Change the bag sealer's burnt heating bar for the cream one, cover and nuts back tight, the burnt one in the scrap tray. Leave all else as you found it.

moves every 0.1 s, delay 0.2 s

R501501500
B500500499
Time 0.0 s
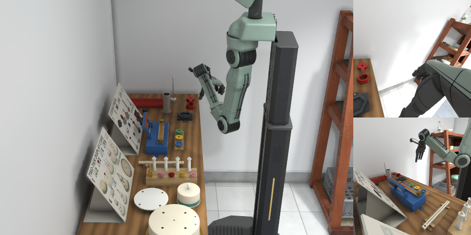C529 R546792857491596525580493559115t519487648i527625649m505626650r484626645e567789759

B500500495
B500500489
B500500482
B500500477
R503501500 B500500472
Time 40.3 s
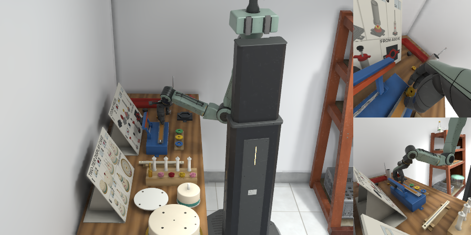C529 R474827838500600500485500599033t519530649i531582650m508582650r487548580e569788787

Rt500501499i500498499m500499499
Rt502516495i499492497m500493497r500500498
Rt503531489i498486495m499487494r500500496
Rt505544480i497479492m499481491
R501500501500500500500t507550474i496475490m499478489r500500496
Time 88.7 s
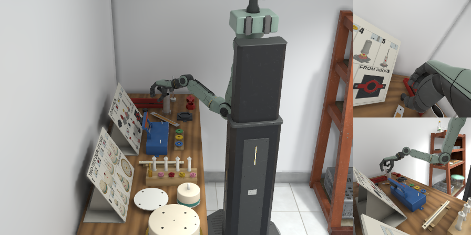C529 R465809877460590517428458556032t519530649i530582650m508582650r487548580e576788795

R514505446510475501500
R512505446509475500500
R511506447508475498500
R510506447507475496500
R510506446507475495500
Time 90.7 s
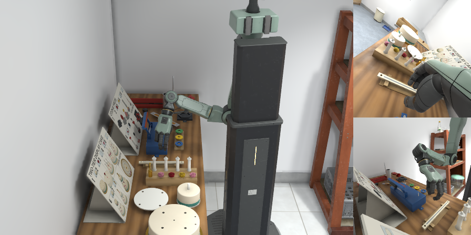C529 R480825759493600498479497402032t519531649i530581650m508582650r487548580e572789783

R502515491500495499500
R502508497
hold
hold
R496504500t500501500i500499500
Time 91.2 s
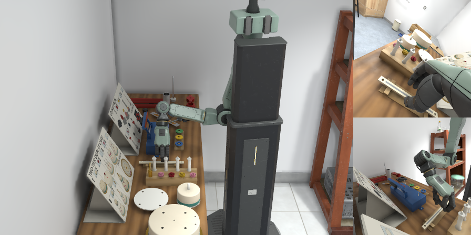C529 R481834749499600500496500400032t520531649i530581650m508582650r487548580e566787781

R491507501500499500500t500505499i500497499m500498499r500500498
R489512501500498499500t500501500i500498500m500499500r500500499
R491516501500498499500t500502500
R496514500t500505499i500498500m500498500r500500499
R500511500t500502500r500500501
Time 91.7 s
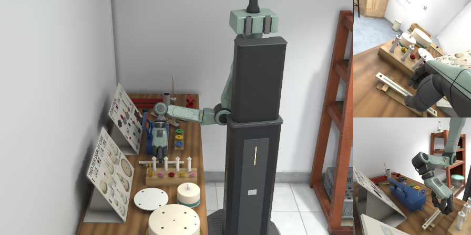C529 R477837749500600500498500400028t520533648i530579650m508581649r487548579e562786781

R502506500500500501500t500503500i500495500m500494500
Rt500502501m500492500r500500501
Rt500503500i500495500m500496500
Rt500504500i500495500m500495500
Rt500502500i500499500m500499500
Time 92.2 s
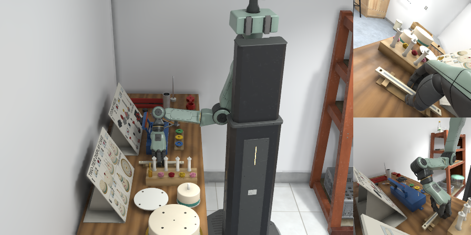C529 R476842749500600500499500400019t520537649i531575650m508575650r487548580e561786781

Rt500504499i500498499m500498499r500500499
Rt501509497i499497498m500497498r500500496
Rt501512496i499495498m499495498
R501498500t501510497r500500496
R501494500i499494498m499495498r500500497
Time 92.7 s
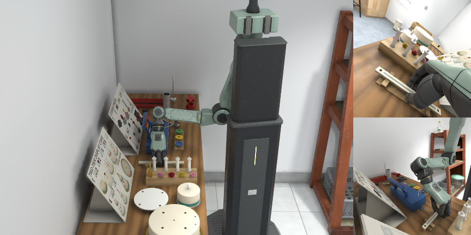C529 R476842749500600500499500400013t520540648i531572650m508572649r487548578e561786781

R501488500r500500497
R502484501500501500500m500495498r500500497
R506479508499506500500r500501497
R511475517497512500500
R517476525494518501500t500510497r500501497
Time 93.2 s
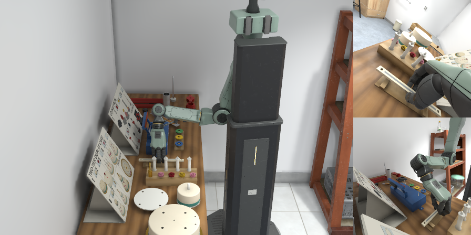C529 R476837749500600500498500400012t520541648i530572649m508572649r487548573e561786781

R521480531492522502500
R523485534490524503500
R522488535490524504500r500501498
R519491534491524504500
R515494534492524504500
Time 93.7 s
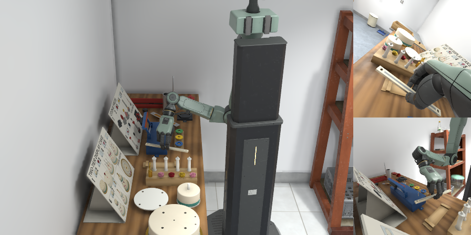C529 R484825763495599488464487408011t520541648i530572649m508572649r487550569e580790783

R510495535494525504500
R504496535496526504500
R498497535499526501500
R491498535502526498500
R485499534504526495500
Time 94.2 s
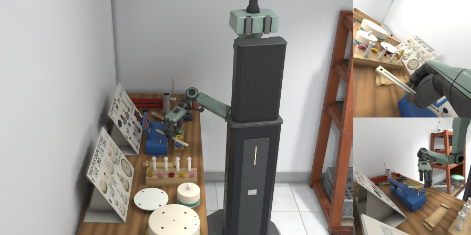C529 R490820781479596480428471436011t520541648i530572649m508572649r487551567e599790777

R481500532505525491500
R479500531505523489500
R477501531504523488500
R479504528503521489500
R483506523502518491500
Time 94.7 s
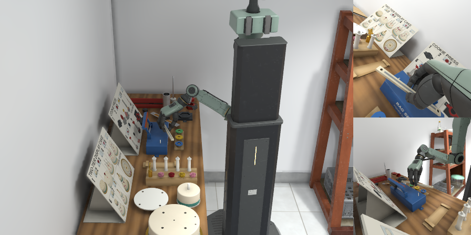C529 R481819800486599495404485475011t520541648i530572649m508572649r487551567e596790779

R490509516502512494500
R497510507501505497500
R501508501
R502504500
hold
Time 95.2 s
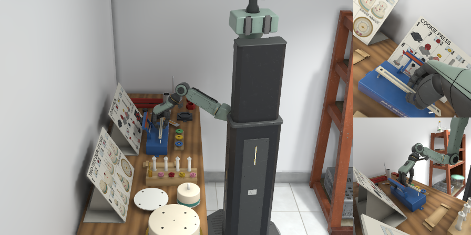C529 R474823810500600499400500502011t520541648i530572649m508572649r487551567e584790784

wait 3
R501500501
hold
R501501501
hold
hold
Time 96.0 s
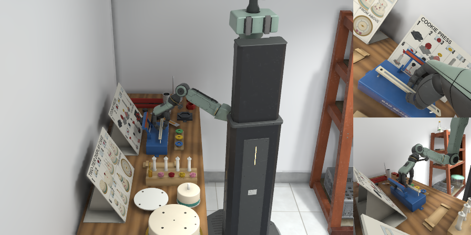C529 R474824810500600500400500502011t520541648i530572649m508572649r487551567e585790784

hold
R502501500501500500500
R503502500502499500500
R502502500
R501503500
R501504500
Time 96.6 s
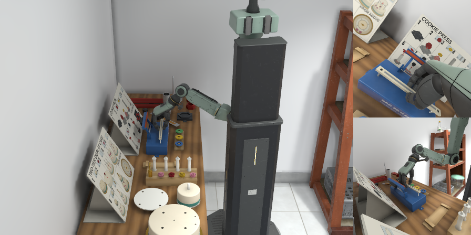C529 R474824811500600501400500501011t520541648i530572649m508572649r487551567e585790783

R502505500
R502506500
R501505500
R501503500
hold
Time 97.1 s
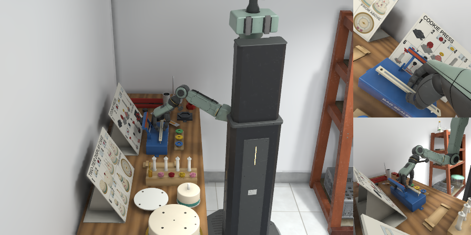C529 R474826810500600501400500501011t520541648i530572649m508572649r487551567e586790783

hold
hold
R502503500
R502505500
R501506500
R501506501t500507498i500496499m500496498r500501500
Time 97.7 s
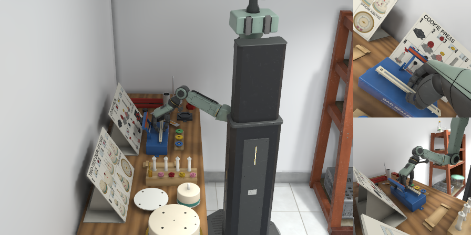C529 R474827810500600501400500501011t520541648i530572649m508572649r487551567e586790783

R502505501t500502500i500499500m500499500
Rt500499500i500501500m500501500r500499500
R501501500r500499500
Rt500499500i500501500m500501500
Ri500501500m500501500
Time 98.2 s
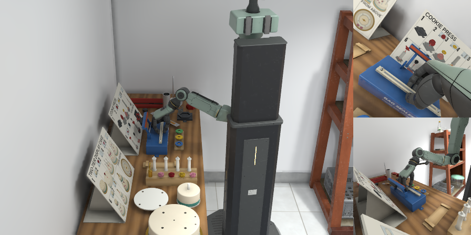C529 R474830810500600501400500501013t520540648i530573650m508572649r487551567e586790783

Rt500497500i500503500m500503500
Rt500494500i500505500m500505500r500499504
Rt500493500m500505500r500499506
Rt500496500i500503500r500499506
Rr500499507
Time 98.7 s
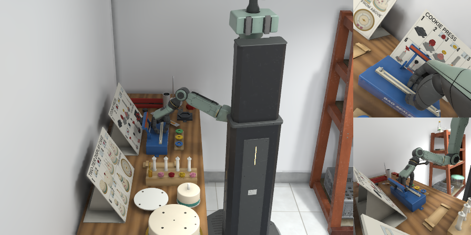C529 R474830810500600501400500501020t519537648i530576649m508576649r487550568e586790783

Rr500499506
hold
Ri500501500r500500502
Rr500500501
R502500500t500497500i500503500m500503500
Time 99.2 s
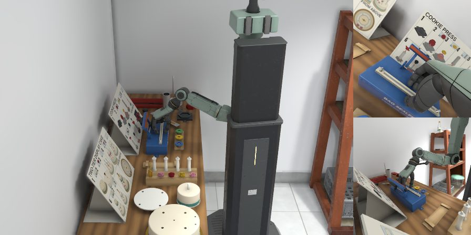C529 R474830810500600501400500501027t519533648i530579649m508579649r487548579e586790783

R502495500t500494500i500506500m500507500
R502489501t500491500i500509500m500510500
R502482505500498502500t500492500i500509500m500509500
R503479511501496505500
R506483523504492510500
R509491533507487514500
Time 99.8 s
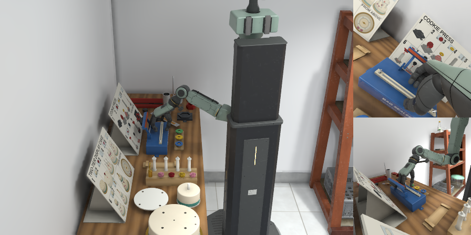C529 R474825811499600502400499500045t519524648i530588650m508589649r487548579e586790783

R510497537509486515500
R509502538510486514500
R508505542511485509500
R507507546512484504500
R506509544509485498500
